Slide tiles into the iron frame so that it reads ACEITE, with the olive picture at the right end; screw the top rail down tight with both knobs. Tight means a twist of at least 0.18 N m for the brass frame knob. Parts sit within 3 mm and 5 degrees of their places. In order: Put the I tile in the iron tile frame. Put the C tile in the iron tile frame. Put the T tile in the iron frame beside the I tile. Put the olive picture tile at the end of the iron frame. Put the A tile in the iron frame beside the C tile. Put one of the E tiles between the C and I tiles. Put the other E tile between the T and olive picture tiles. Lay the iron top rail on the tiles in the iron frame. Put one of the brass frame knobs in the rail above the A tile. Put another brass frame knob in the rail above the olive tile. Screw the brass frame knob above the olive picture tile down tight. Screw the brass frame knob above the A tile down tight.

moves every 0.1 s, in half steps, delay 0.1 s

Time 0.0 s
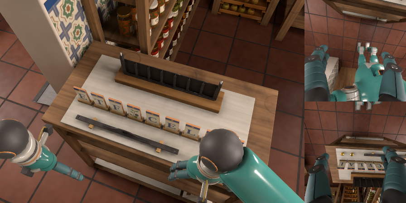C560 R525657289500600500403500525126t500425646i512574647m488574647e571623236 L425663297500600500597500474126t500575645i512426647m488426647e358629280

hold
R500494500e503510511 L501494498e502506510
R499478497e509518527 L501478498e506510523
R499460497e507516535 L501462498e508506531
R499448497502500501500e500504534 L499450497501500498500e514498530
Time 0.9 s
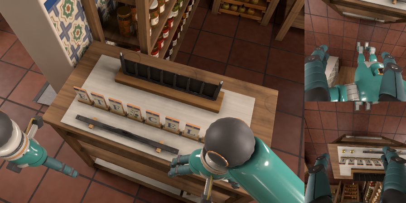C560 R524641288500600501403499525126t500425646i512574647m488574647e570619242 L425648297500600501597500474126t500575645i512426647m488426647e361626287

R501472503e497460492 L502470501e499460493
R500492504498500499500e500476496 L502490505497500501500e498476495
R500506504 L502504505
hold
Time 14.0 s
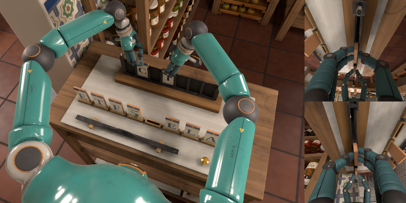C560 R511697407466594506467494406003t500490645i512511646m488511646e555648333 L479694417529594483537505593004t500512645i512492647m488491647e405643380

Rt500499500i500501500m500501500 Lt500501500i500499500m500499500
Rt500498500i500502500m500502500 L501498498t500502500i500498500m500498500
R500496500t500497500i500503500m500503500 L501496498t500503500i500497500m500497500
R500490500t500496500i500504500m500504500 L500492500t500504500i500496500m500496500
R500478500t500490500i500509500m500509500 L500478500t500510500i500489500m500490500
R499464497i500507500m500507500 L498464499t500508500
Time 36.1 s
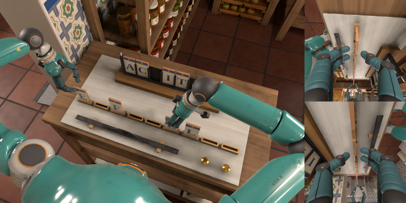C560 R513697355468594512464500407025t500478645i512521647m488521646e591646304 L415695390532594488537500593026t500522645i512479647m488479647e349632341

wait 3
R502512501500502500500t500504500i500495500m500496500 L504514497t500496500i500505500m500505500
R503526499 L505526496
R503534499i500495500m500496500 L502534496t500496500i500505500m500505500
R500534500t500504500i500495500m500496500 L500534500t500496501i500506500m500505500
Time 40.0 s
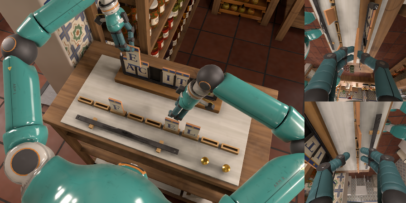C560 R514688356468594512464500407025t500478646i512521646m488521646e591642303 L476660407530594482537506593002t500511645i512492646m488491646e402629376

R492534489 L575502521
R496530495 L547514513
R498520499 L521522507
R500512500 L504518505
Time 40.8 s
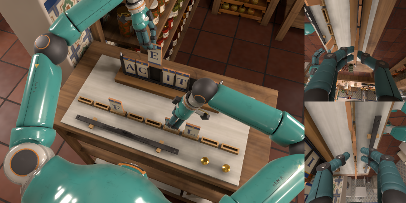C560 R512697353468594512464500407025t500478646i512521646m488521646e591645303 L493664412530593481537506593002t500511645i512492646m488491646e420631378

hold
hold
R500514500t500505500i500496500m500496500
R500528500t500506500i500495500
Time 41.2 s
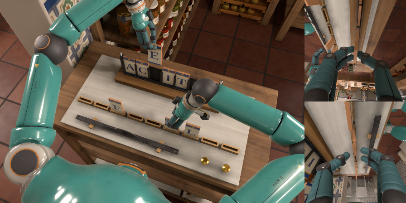C560 R512697353468594513463500407025t500478646i512521646m488521646e591646303 L493664412530593482537506593002t500511645i512492646m488491646e420631378

R498536499m500496500
R498534499t500506500i500495500m500496500
R500526500t500506500i500495500m500496500
R500516500t500506500i500495500m500496500
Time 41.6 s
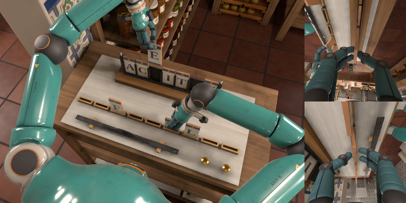C560 R512704353468594512464500407015t500484646i512516646m488517646e591649303 L493664412530593482537506593002t500511645i512492646m488491646e420631378

Rt500506500i500495500m500496500
R500502500t500506500i500495500m500496500
Rt500501500i500499500m500495500
R502498501t500505498i500496499m500497499
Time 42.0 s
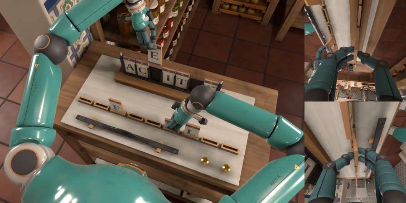C560 R512706353468594512463500407005t500490647i512512647m488513647e591650303 L493664412530593482537506593002t500511645i512492646m488491646e420631378

R500486500t500513493i500490495m500492496
R500472500t500521489i500485493m500487494
R503456506t500522488i500483492m500485493
R509446514m500485493e498470499
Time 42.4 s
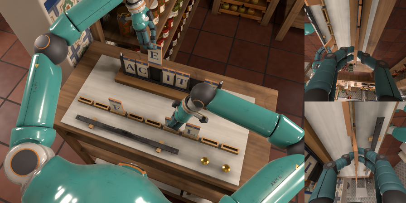C560 R513700354468594512463500407002t500492645i512511646m488512646e591648303 L493664412530593482537506593002t500511645i512492646m488491646e420631378

R518442530500498500500e494468503
R527442548t500520489e492474507
R536438561
R540434566497498501500
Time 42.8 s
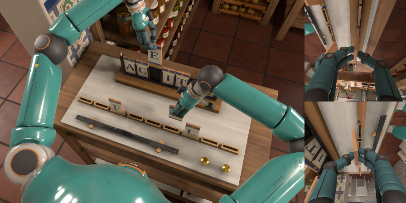C560 R517689361468594512464500407002t500492645i512511646m488512646e590643304 L493664412530593482537506593002t500511645i512492646m488491646e420631378

R544434568
R544436568497498501500
R545436569497498501500
R545440569497498501500e462474534
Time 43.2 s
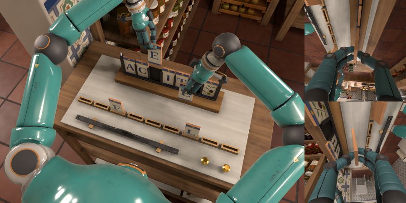C560 R528674378467594509466497406002t500492645i512511646m488512646e584638311 L493664412530593482537506593002t500511645i512492646m488491646e420631378

R545446570e454470537 Le500492500
R543454570498500499500e446472539
R536468561500500500500
R525490547
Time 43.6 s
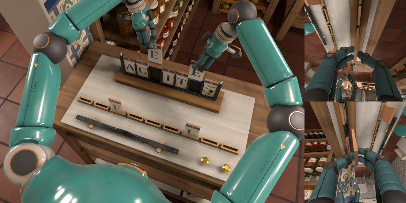C560 R536664390466594507467495406002t500492645i512511646m488512646e576633317 L493663412531593482537506593002t500511645i512492646m488491646e420629377

R515510528
R507518513
R504518505
R502508501
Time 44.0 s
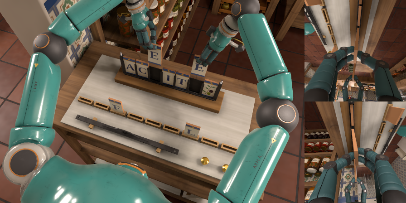C560 R539666396466594507467495406002t500492645i512511646m488512646e570634322 L493664412530593482537506593002t500511645i512492646m488491646e420630377

hold
hold
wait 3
R499502502497504501500 L502502501499498502500
R501508503495508502500 L504508502499496502500
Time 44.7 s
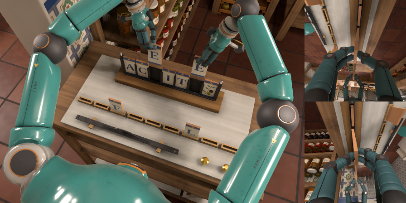C560 R539667396466594507467495406002t500492645i512511646m488512646e570634322 L493664412530593482537506593002t500511645i512492646m488491646e420630377

R501518503495506502500 L502516501500496500500
R500526500 L500524500
R500530500 L500530500
R500530500 L500532500
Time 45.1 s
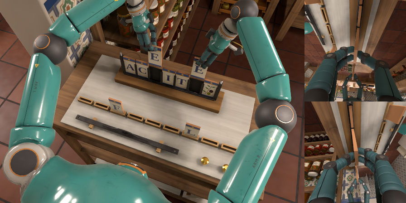C560 R539671396465594506463492407002t500492645i512511646m488512646e571637322 L493668413530594482535507593002t500511645i512492646m488491646e419632378

R500532500 L500532500
R500528500 L498528499
R500516500 L498516499
L500504500
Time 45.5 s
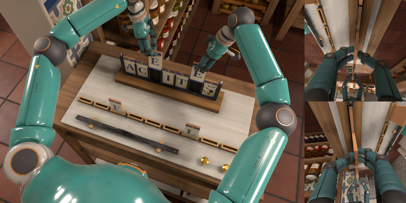C560 R539677396465594506463492407002t500492645i512511646m488512646e572640322 L493674412530594482535507593002t500511645i512492646m488491646e418634379

hold
hold
R500514500 L500514500
R500530500 L500530500
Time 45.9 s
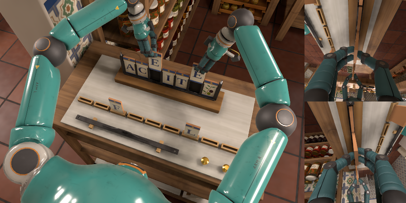C560 R539678396465594506463492407002t500492645i512511646m488512646e572640322 L493675412530594482535507593002t500511645i512492646m488491646e418635379

R502552501e511520497 L500552500
R502566501e513526496 L500566500
R500568500 L498568499
R500556500 L498556499
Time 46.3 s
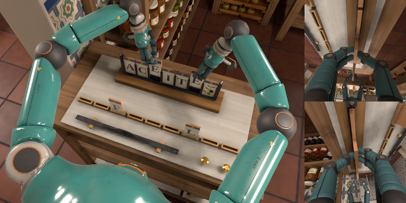C560 R539690396465594506463492407002t500492645i512511646m488512646e574645321 L493687412530594482535507593002t500511645i512492646m488491646e416640380

R501536498 L500536500t500480490i500517492
R501522498 L500522500
L500508500
R500504500 L500504500
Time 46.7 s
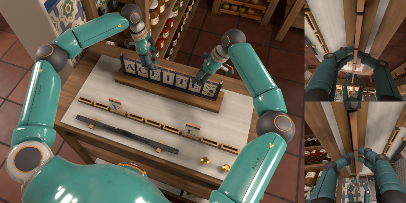C560 R539697396465594506463492407002t500492645i512511646m488512646e576649321 L493694412530594482535507593002t500511645i512492646m488491646e415644380

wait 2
Rt500515492i500487494m500488495 L500500500t500485493i500513494m500512495
Rt500505498i500495499m500496499 Lt500495498i500504498m500504498
R503500499t500499500i500501500m500501500 L500498500t500501500i500499500m500499500
Rt500498500i500502500m500502500 Lt500502500i500498500m500498500
R500498500t500497500i500503500m500503500 L500496500t500503500i500497500m500497500
R500492500t500496500i500504500m500504500 L500492500t500504500i500496500m500496500
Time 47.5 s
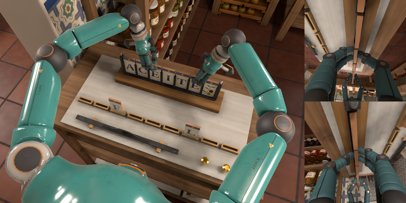C560 R539697396465594506463492407006t500489646i512513647m488514646e576649321 L493694412530594482535507593007t500513645i512490647m488489646e415644380

R500476500t500485500i500512500m500512500 L500476500t500512500i500487500m500488500
R498462499t500482500i500515500m500516500 L498462499t500516500i500482500m500483500
R495450493m500512500 L491450495t500513500i500485500
R491448482499500497500 L480448487501500503500
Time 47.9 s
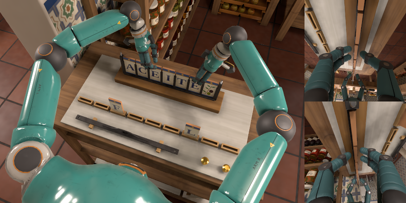C560 R539691396466594506463492407032t500475646i512524647m488525646e575646321 L493688412530594482535507593032t500526646i512477647m488477646e414641380

R481462463499500493500e516470481 L455466474503500506500
R472486445498498490500e525478473 L433488460504502509500
R465502432497498489500e529486470 L415504451506502510500
R463508429497500489500 L410510447506502510500
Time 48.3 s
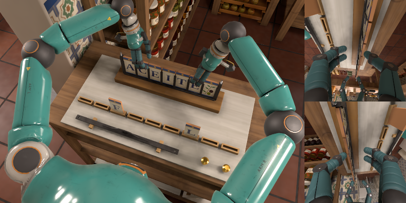C560 R534685387471595505464494407041t500470646i512529647m488529646e580641315 L482682406526595485535505593042t500530646i512471647m488471646e400636378

R464510427498500487500 L409514446505502512500
R464506427498498487500 L409510446505502512500
R462508426498498487500 L409512446505500512500
R462508426498500487500e509484487 L409510446505500512500
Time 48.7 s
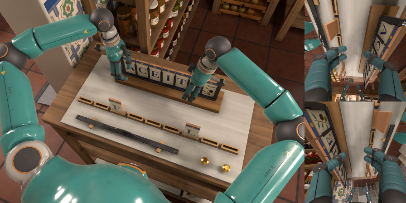C560 R528687373479598504463496407042t500470646i512529647m488529646e583640312 L464685396519598489536503593042t500530646i512471647m488471646e385635373

R464508427498500487500e501480494 L410510444505502512500
R464508427498498487500e499486497 L410512444505502512500
R462506426498498487500e494488503 L409510446505502512500
R462510426495500488500e489486508 L408512448505502512500
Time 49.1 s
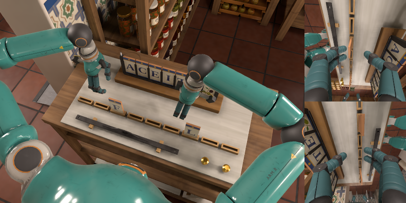C560 R519688357488599503464498407042t500470646i512529647m488529646e584637310 L444687384511599494536502593042t500530646i512471647m488471646e368633362

R463518429495500488500e487488511 L410518447505502512500
R465528432497498489500 L417528448505500512500
R471554442497498492500 L433552456504500509500
R477578457498500495500 L452574466
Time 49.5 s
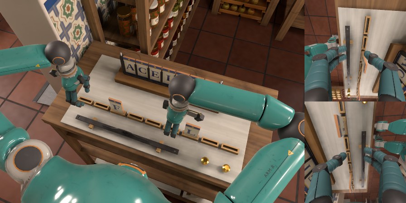C560 R511692342497600501464500407042t500470646i512529647m488529646e581635312 L425691372502600499536500593042t500530646i512471647m488471646e354631348

R487594473 L475588478
R492594485 L489588486499500502500
R498578490e498542508 L497572489
R499554493 L497550492
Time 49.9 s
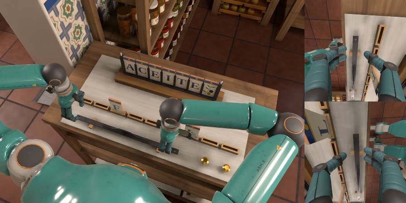C560 R508713334500600500464500407042t500470646i512529647m488529646e580647317 L418711367500600499536501593042t500530646i512471647m488471646e350634344

R497528496 L498526495
R498512499 L501510498
hold
L499500502
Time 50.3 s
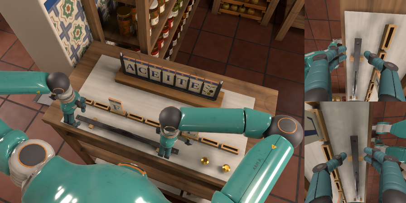C560 R508718334500600500464500407042t500470646i512529647m488529646e579649317 L417716366500600500536500593042t500530646i512471647m488471646e350635345

hold
L500500500
hold
hold
hold
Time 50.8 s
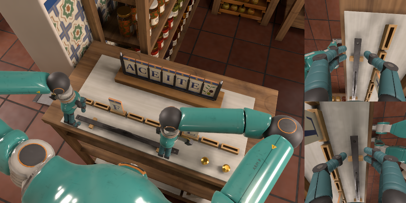C560 R508718334500600500464500407042t500470646i512529647m488529646e579649317 L417716366500600500536500593042t500530646i512471647m488471646e350635345

R503512499t500505500i500494500m500495500 L505510498t500495500i500506500m500504500
R504524497 L511520497
R503530499t500506500 L510528498t500495500m500504500
R500528500t500506500i500494500m500495500 L504528500t500495500i500506500m500504500
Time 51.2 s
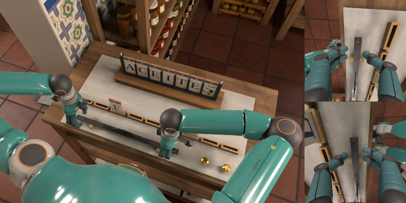C560 R508723333500600500464500407032t500475646i512524647m488525646e580651317 L419720366500600500536500593033t500526645i512476647m488474646e352636347

R500520500501500498500t500506500i500494500m500496500 L500522500t500495500i500506500m500504500
R500510500t500506500i500494500m500496500 L498512499t500495500i500506500m500504500
R500504500t500506500i500494500m500496500 Lt500495500i500506500m500504500
Rt500505500i500494500m500496500 Lt500501500i500506500m500504500
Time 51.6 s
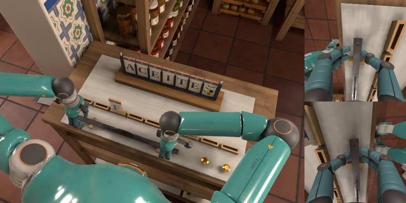C560 R508725334500600500464500407020t500481646i512517647m488521646e579653318 L419723366500600500536500593023t500521646i512483647m488479646e352638348

Rt500501500i500494500m500496500 Li500506500m500504500
Ri500499499m500496500 Lt500502500i500506500m500504501
Rm500496500 Li500506500m500504501
Ri500500499m500496500 Li500500499m500505500
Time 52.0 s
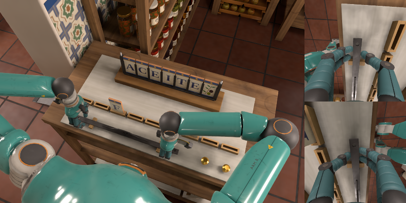C560 R508725333500600500464500407018t500481646i512516647m488517647e579653318 L419723365500600500536500593020t500522646i512488647m488483647e352638348

Rt500503499i500498499m500499500 L502500501m500506500
Rt500506498i500495499m500498499 Li500499499m500506500
Rt500510497i500492498m500495498 Lm500506500
R500498500t500511496i500491497m500493497 L500498500m500506500
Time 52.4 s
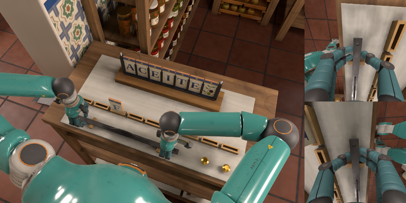C560 R508725333500600500464500407016t500483646i512516647m488516647e579653318 L419723366500600500536500593018t500522646i512487646m488488647e352638348

R500488500 L500488500t500496499i500502499m500503498
R500474500i500491497m500493497 L500474500t500492497i500505498m500505497
R500448500 L500450500t500492498
R500424500 L500426500i500505499m500503499
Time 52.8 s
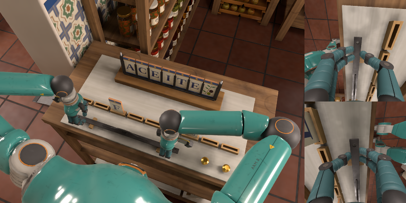C560 R508722333500600500464500407015t500483646i512516647m488516646e579652317 L419719366500600500536500593010t500518644i512490645m488493645e352637347

R500404500 L502406501t500501502i500500502m500500502
R503394504e503432486 L504396505t500499502i500501502m500501502
R517394515e508434477 L514396516i500502501m500502501
R531404532e515448472 L528406533t500496500i500505500
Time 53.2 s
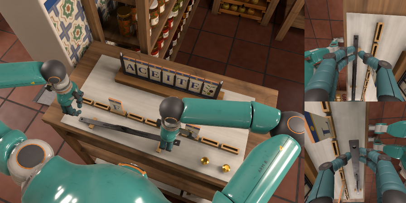C560 R509698335501600500464501407015t500483646i512515647m488516646e580636314 L420695367500600500536500593005t500515645i512492647m488494647e350631343

R534438538e514472478 L534438538t500495500e532490539
R521474524 L523476525t500495500m500501500e520496526
Lt500496500e507496508
Rt500510496i500491497m500496499 Lt500495500
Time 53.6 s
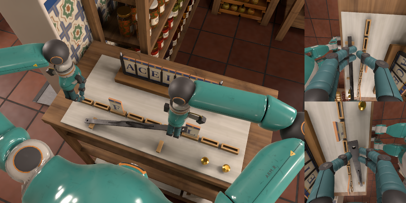C560 R514690340500600500464500407013t500484646i512515647m488514645e582633311 L425688372500600499536501593000t500510645i512496646m488496646e355630349

Lt500499500
Lt500496499i500504499m500504499
Lt500494497i500506498m500506498
R502508496501500503500 L498506499t500498498i500501499m500501499
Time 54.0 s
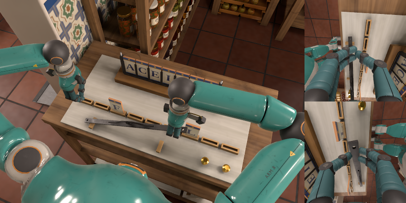C560 R514690340500600500464500407013t500484645i512515647m488514645e582633311 L425688372500600500536500593000t500507645i512497646m488497646e355629348

R506522489503500508500 L496514495t500510500i500487501m500488501
R507540483505500512500 L493528492t500521501i500479501m500479501
R507554479507500517500 L492538489t500522501i500476501m500477501
R503564477508500520500 L489550487i500482500m500482500
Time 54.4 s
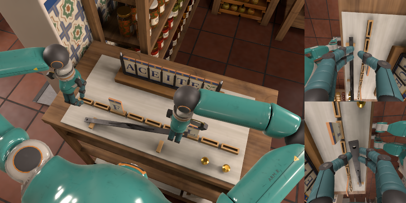C560 R515698337492600503464500407013t500484645i512516647m488513645e588639306 L423693371500600499536501593024t500523646i512482647m488482647e353630347

R500568478508500520500 L485560485
R494568481508500520500i500489496m500497500 L483566485
R487568486508500520500e522546471 L483568485
R484560492507500517500e516540479 L489564487m500499500
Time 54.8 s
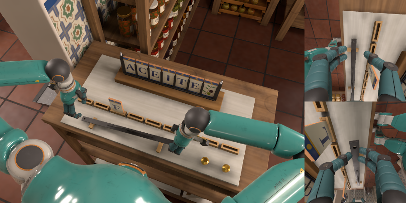C560 R513713333477597509464500407013t500484645i512516647m488513645e595650298 L420707368500600500536501593041t500530645i512471647m488472647e351633345

R486550497506500514500 L493558492
R487538502503500511500 L496546495
R489528503503498508500 L496532498
R492520503503498506500 L498520499
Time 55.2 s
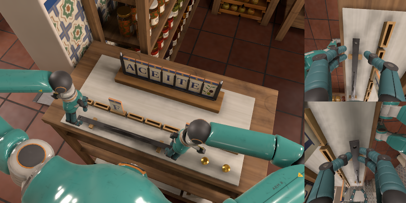C560 R511722333469594512464500407013t500484645i512516647m488513646e596656296 L419716366500600500536501593042t500530645i512471647m488471647e352635346

R495516502502500505500 L500510500
R497510501
hold
R498504499500500500500
